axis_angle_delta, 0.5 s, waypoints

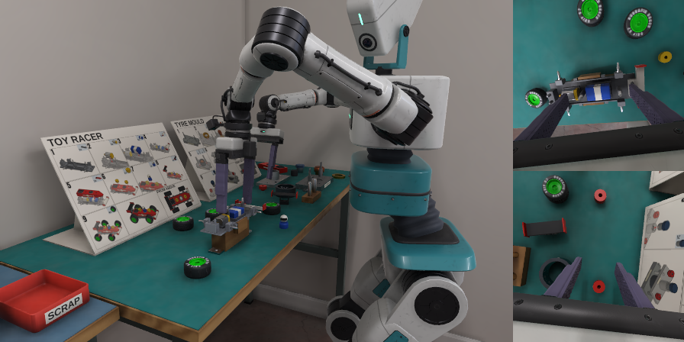R 446 -231 74, 8 28 -96, 97 -25 0, 66. L 422 182 97, 2 10 -99, -24 -96 -10, 120. Base. Camera 173 1067 392, 21 -95 -22, -98 -22 1

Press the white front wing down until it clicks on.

right position: 0.0 0.0 0.0; rotation: 0.95 -0.24 0.20 0.2
left position: 0.0 0.2 -1.8; rotation: -0.08 -0.23 -0.97 1.5
base: 0.0 0.0 0.0
